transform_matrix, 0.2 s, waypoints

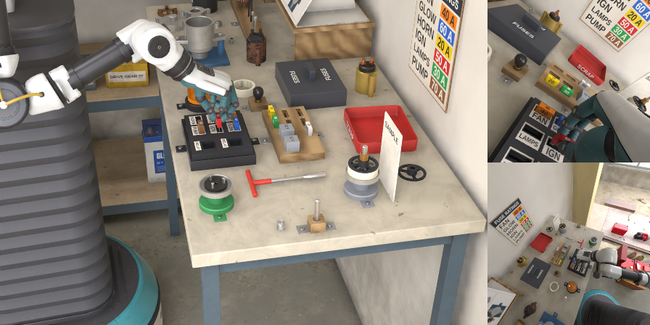R 412 -312 69, 9 2 -100, 99 -8 8, 2, tips 15 40 123, 24 57 125, 6 58 125, -10 43 56, -22 41 51. Base. Camera 144 -1679 895, 19 80 -56, 97 -24 -1
matrix: 0.080 0.993 0.086 0.412 0.996 -0.082 0.017 -0.312 0.024 0.084 -0.996 0.069; gripper: 0.002; thumb: 0.015 0.040 0.123; index: 0.024 0.057 0.125; middle: 0.006 0.058 0.125; ring: -0.010 0.043 0.056; little: -0.022 0.041 0.051
base: 0.000 0.000 0.000

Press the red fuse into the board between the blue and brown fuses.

matrix: 0.059 0.995 0.081 0.414 0.998 -0.061 0.017 -0.312 0.022 0.080 -0.997 0.064; gripper: 0.000; thumb: 0.024 0.088 0.089; index: 0.018 0.028 0.109; middle: 0.004 0.033 0.109; little: -0.021 0.041 0.052
